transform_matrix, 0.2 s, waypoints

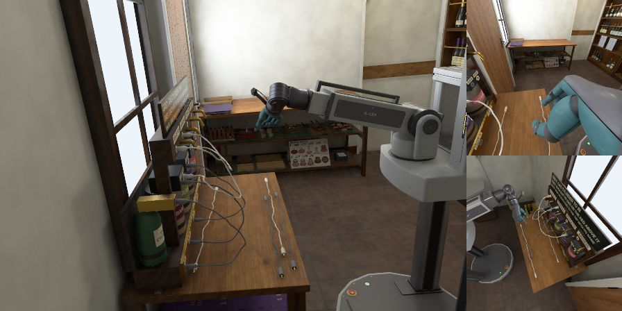R 612 -122 417, 52 -29 -80, -48 -88 0, 16, tips 15 23 122, 15 72 123, 6 36 87, -8 32 78, -18 32 70. Base. Camera 709 1228 798, 1 -94 -34, -100 2 -8
matrix: 0.705 -0.483 0.520 0.612 -0.388 -0.876 -0.288 -0.122 0.594 0.002 -0.804 0.417; gripper: 0.016; thumb: 0.015 0.023 0.122; index: 0.015 0.072 0.123; middle: 0.006 0.036 0.087; ring: -0.008 0.032 0.078; little: -0.018 0.032 0.070
base: 0.000 0.000 0.000

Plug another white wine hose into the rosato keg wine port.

matrix: 0.705 -0.483 0.519 0.612 -0.389 -0.876 -0.286 -0.122 0.593 0.000 -0.805 0.417; thumb: 0.015 0.022 0.122; middle: 0.006 0.036 0.086; little: -0.018 0.032 0.071
base: 0.007 -0.023 -0.001
